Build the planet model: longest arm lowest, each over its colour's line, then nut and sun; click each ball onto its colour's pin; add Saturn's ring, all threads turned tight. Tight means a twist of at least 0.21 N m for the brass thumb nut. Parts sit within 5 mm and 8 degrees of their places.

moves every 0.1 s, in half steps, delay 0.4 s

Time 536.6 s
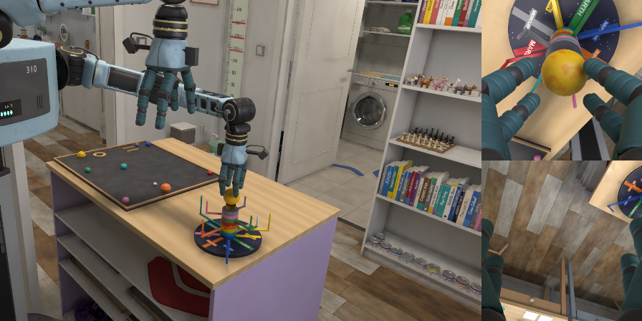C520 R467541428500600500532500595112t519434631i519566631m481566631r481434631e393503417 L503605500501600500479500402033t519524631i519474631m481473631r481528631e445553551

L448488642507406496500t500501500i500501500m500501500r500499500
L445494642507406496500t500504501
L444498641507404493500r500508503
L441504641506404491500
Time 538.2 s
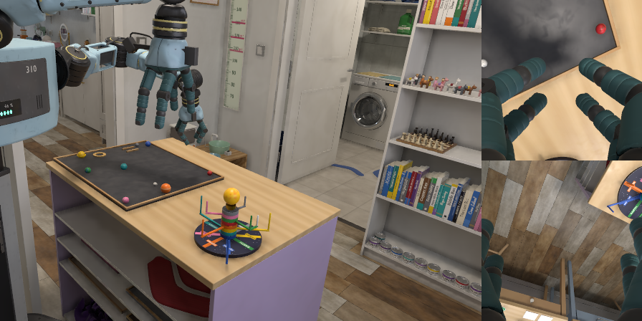C520 R467541428500600500532500595112t519434631i519566631m481566631r481434631e393504417 L463607597506598520587485547027t519522631i519479631m481478631r481522631e390534613

L418538618503412475500
L415538616503412475500
L414538614504412473500e453492493
L411538614503412472500e458502495
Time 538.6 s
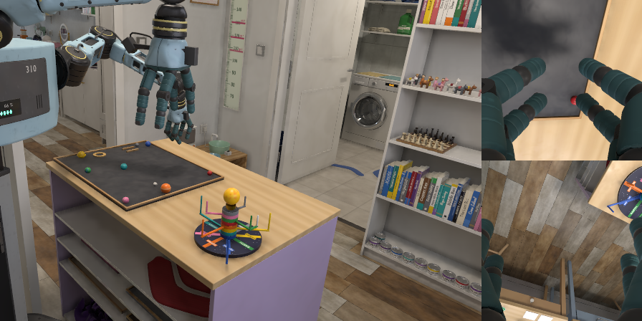C520 R467541428500600500532500595112t519434631i519566631m481566631r481434631e393504417 L449614620507597524545475586027t519522631i519479631m481478631r481522631e376528613

L409538613501414470500e462510496
L408536611501414470500e466514498
L406534610501414470500e470522499
L405532609501414467500
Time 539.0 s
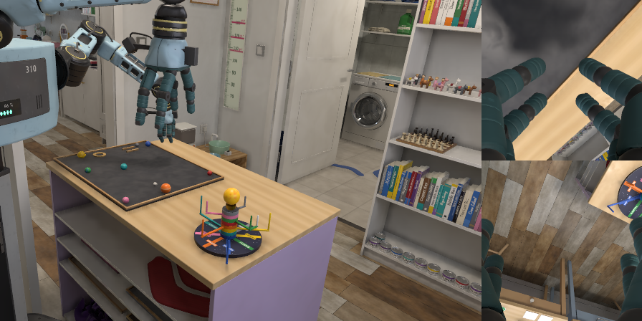C520 R467541428500600500532500595112t519434631i519566631m481566631r481434631e393504417 L432623644508595530481472594027t519522631i519479631m481478631r481522631e367527612

L404530607501414467500
L401528607501416465500
L399526606501416465500e477550500
L418520584501432470500e479550499
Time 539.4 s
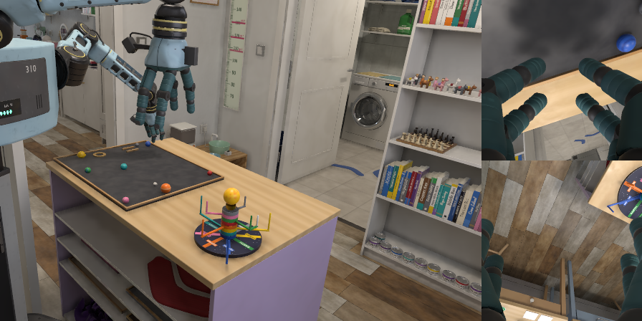C520 R467541428500600500532500595112t519434631i519566631m481566631r481434631e393504417 L418629662509594534435480574027t519522631i519479631m481478631r481522631e361530611

L451510547500460483500e487534499
L482502516501484493500e497512500
Le506500503
hold
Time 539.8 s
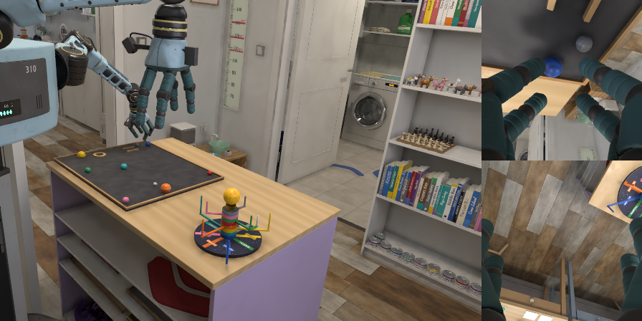C520 R467541428500600500532500595112t519434631i519566631m481566631r481434631e393504417 L400634681510592538405497532027t519522631i519479631m481478631r481522631e356538611

hold
hold
hold
hold
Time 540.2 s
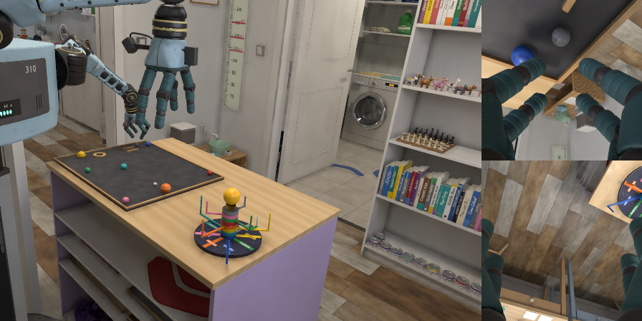C520 R467541428500600500532500595112t519434631i519566631m481566631r481434631e393504417 L398634683510591540403500525027t519522631i519479631m481478631r481522631e356539611

hold
L500496497
hold
hold
hold
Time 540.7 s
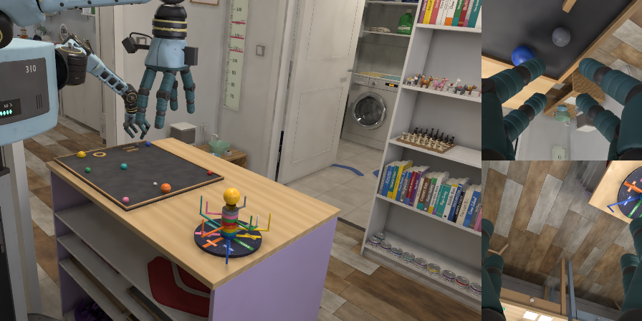C520 R467541428500600500532500595112t519434631i519566631m481566631r481434631e393504417 L398634683510591540403500525027t519522631i519479631m481478631r481522631e356539611

L497526497
L497550497
L499552496
L499536499
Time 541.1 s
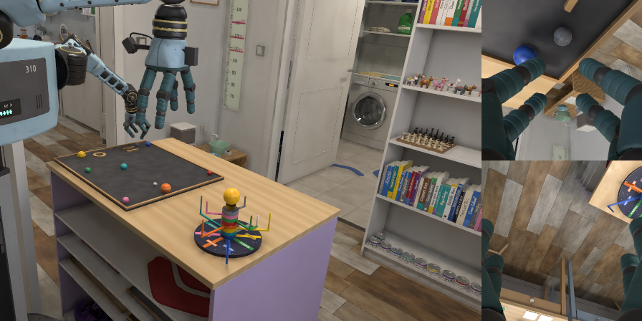C520 R467541428500600500532500595112t519434631i519566631m481566631r481434631e393504417 L399634683510591540403500525027t519522631i519479631m481478631r481522631e356539611

L497518497
L497508497
hold
hold
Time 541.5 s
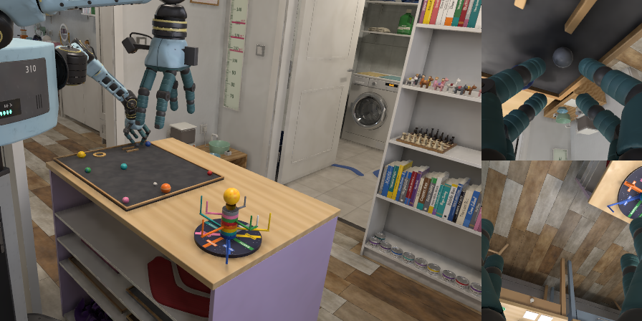C520 R467541428500600500532500595112t519434631i519566631m481566631r481434631e393504417 L399643683510591540403500525027t519522631i519479631m481478631r481522631e359543612

Lt500489500i500510500m500511500r500490500
Lt500498500i500504500m500505499r500495499
Lt500494498i500509498m500509497r500491497
Lt500495498i500510497m500508497r500491497
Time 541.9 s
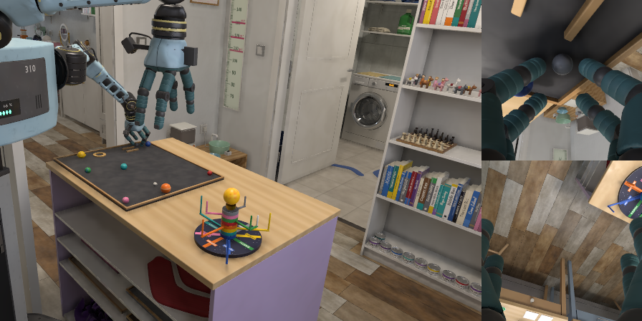C520 R467541428500600500532500595112t519434631i519566631m481566631r481434631e393504417 L399643683511591540403500525027t518522631i519479631m481478631r481522631e360544612

hold
hold
L494480500
L496440501e480466495
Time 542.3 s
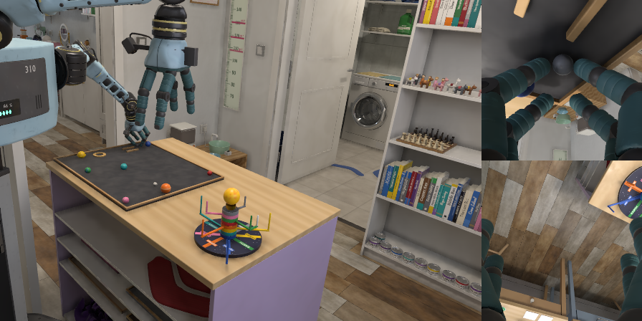C520 R467541428500600500532500595112t519434631i519566631m481566631r481434631e393504417 L399643683511591539403501525015t518516630i519484630m481487629r481513629e360544612

L499424501i500505499r500501500e474458492
L499444499i500504500m500499501r500502501e480472492
Li500505499m500500501r500501501
Li500505499m500499501
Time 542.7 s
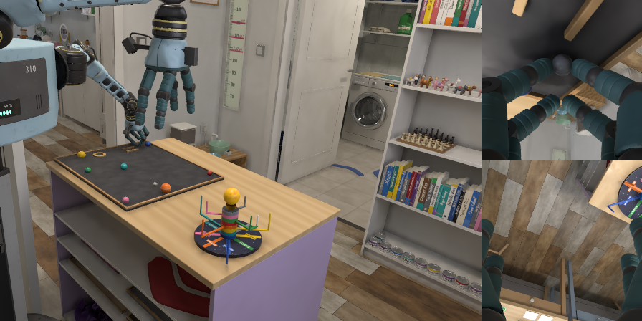C520 R467541429500600500532500595112t519434631i519566631m481566631r481434631e393504417 L399638683510591539403500525013t518515630i519486630m481491628r481508628e358541612

Lt500498500i500504499m500498501r500501501
hold
hold
L497496497t501497499m500501500
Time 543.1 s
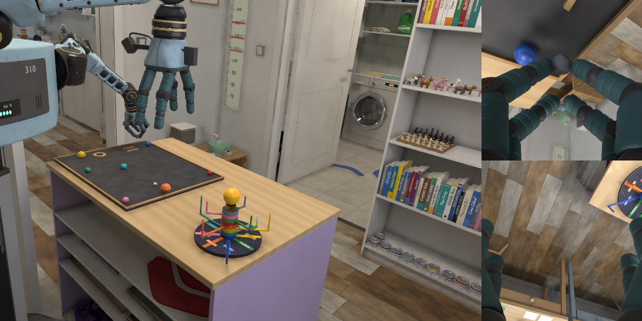C520 R467541428500600500532500595112t519434631i519566631m481566631r481434631e393504417 L399633683510591540403500525013t518515630i519486631m481491629r481509629e356538611

L518494479499504501500
L555490447499510501500
L587486417496516501500e523464503
L602482401496520501500e523470503
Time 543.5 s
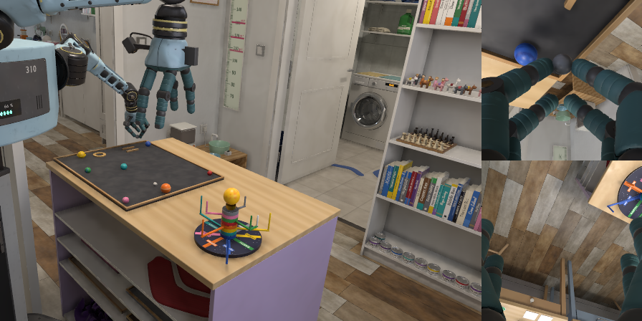C520 R467541428500600500532500595112t519434631i519566631m481566631r481434631e393504417 L399633683510591540403500525013t518515631i519486631m481489630r481510630e356538611

L604480397496520501500e523478503
L602482396497520500500i500505498r500499500e527486504
L598482394497520500500t499496499i500506497m500501499r500498499e528494505
L599482393497520500500i500507497m500502499r500497499e533500507
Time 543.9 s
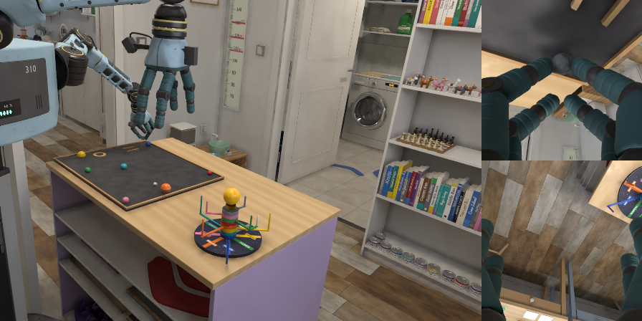C520 R467541428500600500532500595112t519434631i519566631m481566631r481434631e393504417 L412631671512592537406499533013t519515630i519485631m481491629r481510630e359532611

L598480391497522500500t500495499i500508498m500503499r500497499e537506508
L596482390497522500500i501508498e543508508
L592482389497522500500r500498499e545512508
L591482387497522500500r500499500e554518508
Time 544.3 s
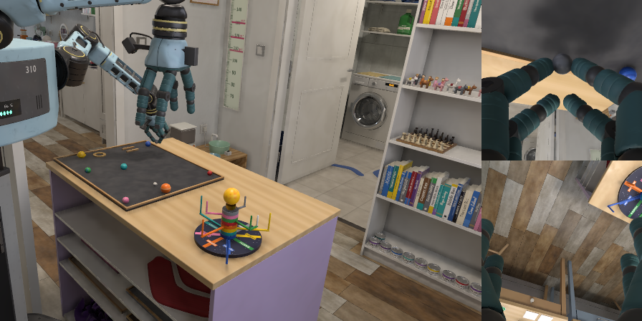C520 R467541428500600500532500595112t519434631i519566631m481566631r481434631e393504417 L431627651516593534411499545013t518515630i519486630m481491629r481509629e364530612

L589480386497520500500i501506498m500499500r500500499e561522506
L588480384499520499500t500497499i501505498m500498501r500502501e562526505
L586480383499520499500i501505498
L585480382499522499500i501505498
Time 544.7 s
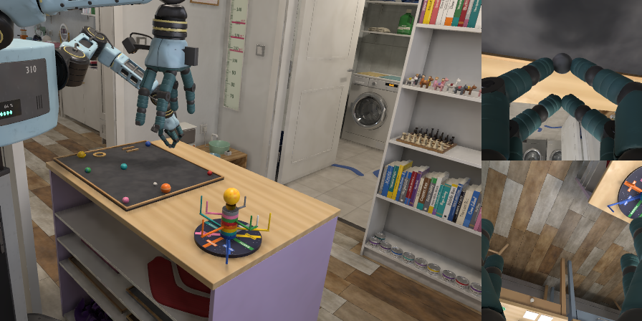C520 R467541428500600500532500595112t519434631i519566631m481566631r481434631e393504417 L450624629520593530418499558012t519514631i519486631m481493629r481507629e372532613

L581480380499522499500i501505498
L579480379499522499500
L567482395499518499500
L547488423499514499500
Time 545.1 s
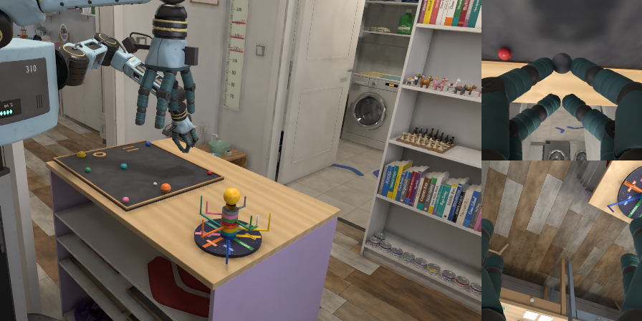C520 R467541428500600500532500595112t519434631i519566631m481566631r481434631e393504417 L465621610523593527425500567013t519514631i519486631m481491629r481509630e384537614

L531490449500510497500i501505498
L519492460i501505498
L518494464499506499500i501505498
L519494463500506500500i502505498
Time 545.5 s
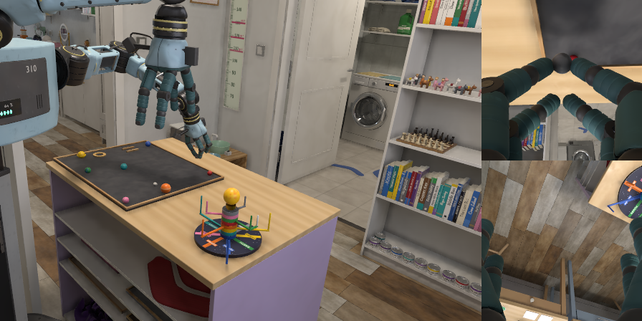C520 R467541428500600500532500595112t519434631i519566631m481566631r481434631e393504417 L477618591526594523434500575013t519514631i519486631m481491630r481509630e398542611

L522492463500508500500i502505498
L533488443501510499500i502505498
Re501504504 L547486412500514497500i502505498e563534467
L560484385500518497500i502505498
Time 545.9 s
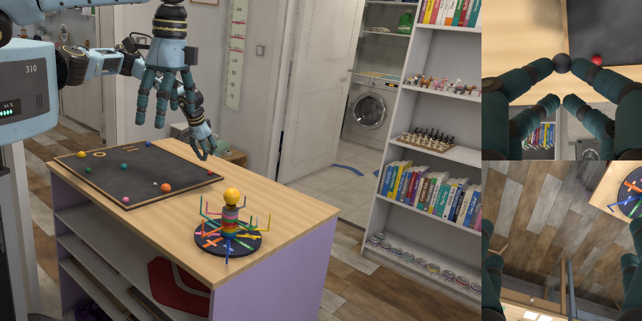C520 R467541428500600500532500595112t519434631i519566631m481566631r481434631e393503417 L481617584528593522437501577013t519514631i519486631m481491630r481509630e403543609

L564484372500520497500i502505498
L564480369500522497500i502505498
L562478368500522497500t499497499i502505499
L559480368501520496500i502505499
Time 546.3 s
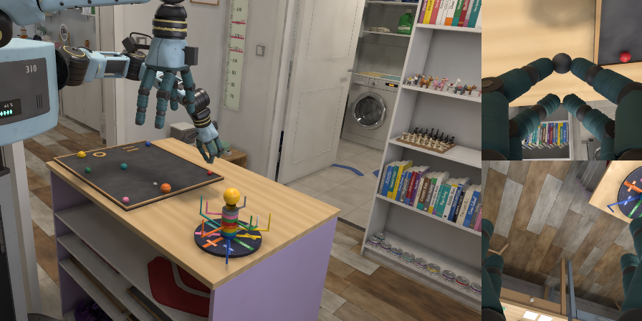C520 R467541428500600500532500595112t519434631i519566631m481566631r481434631e393504417 L491615567530593520445501583013t519514631i519486631m481491630r481509630e413548604

L558480366501520496500i502506498r500500499
L556480365501520496500t500496499i502507497m500502499r500498499
L554480365501522496500t500495499i502508497r500497499e562502390
L552480364503522494500t500495498i502509497m500503499r500497499
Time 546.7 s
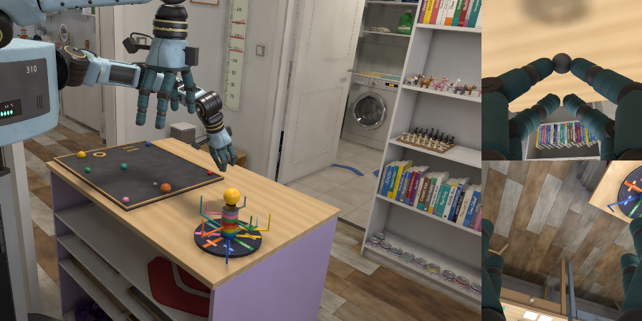C520 R467541428500600500532500595112t519434631i519566631m481566631r481434631e393503417 L502612546533593516455501589013t518514631i519485631m481491630r481509630e428555590

L551478365503522494500t500494498i502509497r500497499
L537482394501516496500i502509497
L519488440i502509497m500502499
Li502509497
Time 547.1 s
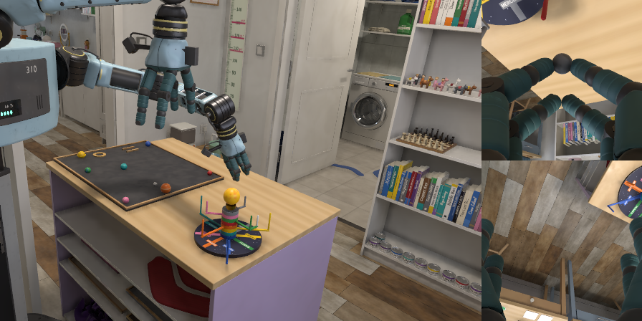C520 R467541428500600500532500595112t519434631i519566631m481566631r481434631e393503417 L512609521536592513466500594012t518514631i519486631m481492629r481507629e439557570

L499498499500502497500t500496499i502508498m500501500r500499500
Lt500497499i502505498m500498500r500502500
Li502505498r500502501
Li502505498m500499500
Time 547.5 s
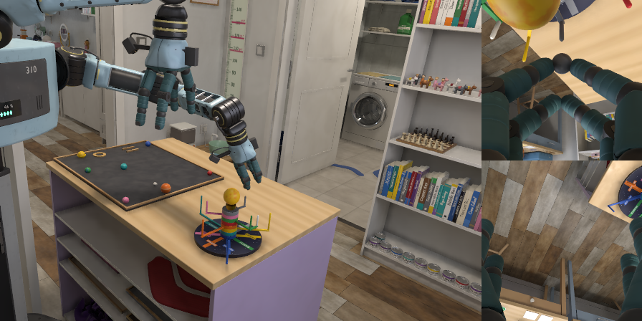C520 R467541428500600500532500595112t519434631i519566631m481566631r481434631e393503417 L518607507538592511473500596012t518514631i519486631m481493629r481507629e443556557

Li502506498
Li502506498
Li502506498
L496498501i502506498
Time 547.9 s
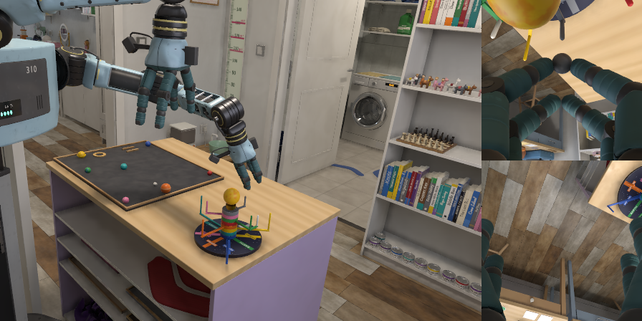C520 R467541428500600500532500595112t519434631i519566631m481566631r481434631e393503417 L518607507539591511474500596012t518514631i519486631m481491629r481508629e443556558

L496498501i502506498
Li502506498
Li502506498
Li502506498
Li502506498
L497502500i502506498
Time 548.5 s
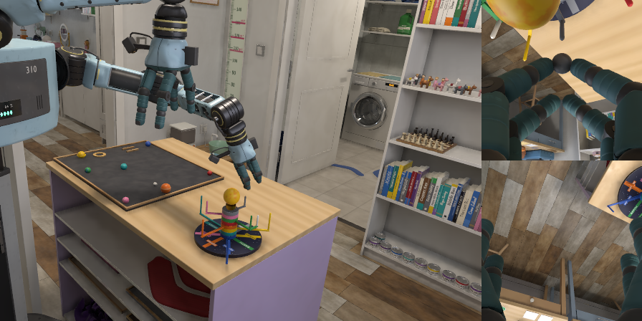C520 R467541428500600500532500595112t519434631i519566631m481566631r481434631e393503417 L517607508539591511474500596012t518514631i519486631m481491629r481509630e443556558

L497520500i502506498
L497538500i502506498
L499542499i502506498
L497534500i502506498
L497518500i502506498
Li502506498
Li502506498
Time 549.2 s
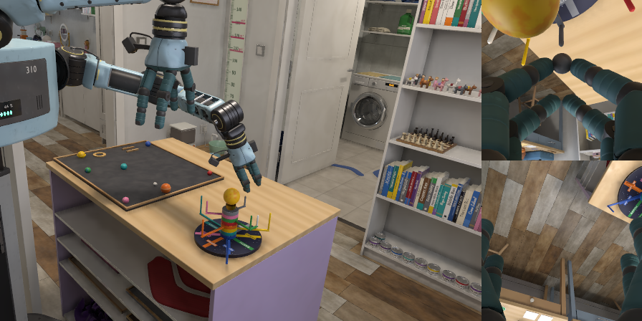C520 R467541428500600500532500595112t519434631i519566631m481566631r481434631e393503417 L517611508539591511474500596012t518514631i519486631m481491629r481509630e443558557

L497500500i502506498
Li502506498
Lt500498499i501504499
Lt500499500i500501500
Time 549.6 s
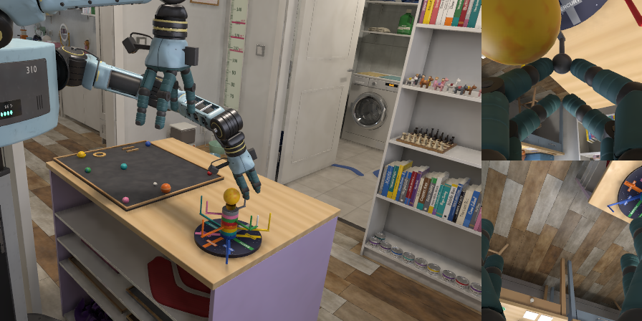C520 R467541428500600500532500595112t519434631i519566631m481566631r481434631e393503417 L517615508539591511474500596012t518514631i519486631m481491629r481509630e443559557

Lt500501500i500499500m500499500r500501500
Lt500503500i500496500m500496500r500504500
Lt500503500
hold
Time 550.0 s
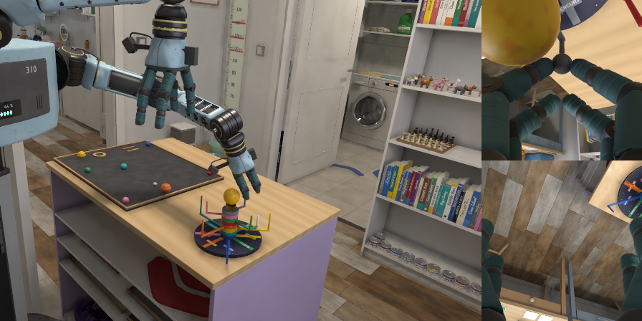C520 R467541428500600500532500595112t519434631i519566631m481566631r481434631e393503417 L517615508539591511474500596013t518515631i519486631m481491629r481509630e443559557

Li500499500m500497501r500504501
Lm500496501r500505501
Lm500496502
Lm500496501
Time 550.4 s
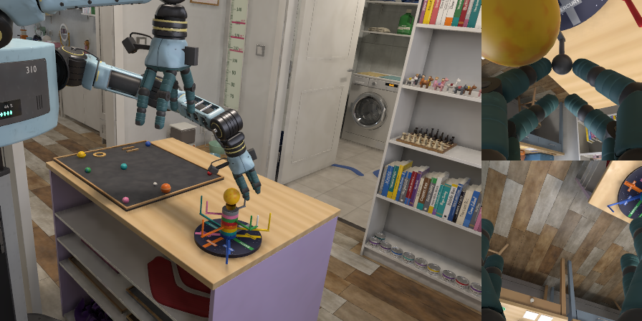C520 R467541428500600500532500595112t519434631i519566631m481566631r481434631e393504417 L518615508539591511474500596019t518518631i519482631m481488629r481512630e443559557

L497494500r500502501
L497482500
L497472500t501495500i500505500m500504500r500496500
L497476500r500495500
L497484500t500495500i500505500r500495500
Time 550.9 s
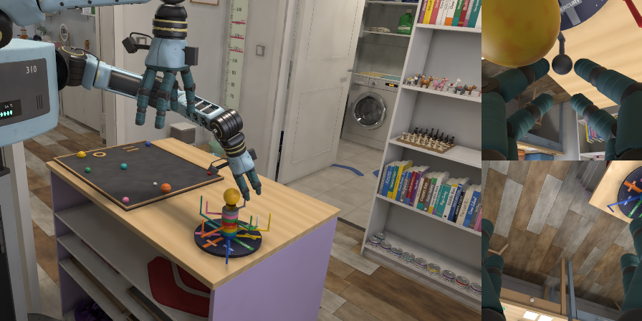C520 R467541428500600500532500595112t519434631i519566631m481566631r481434631e393503417 L517615508539591511474500596020t518518631i519482631m481483631r481517631e443559557

Lt500495500i500505500m500504500r500495500
Lt500495500i500505500m500504500r500495500
Lt500495500i500505500m500504500r500495500
Lt500495500i500505500m500504500r500495500
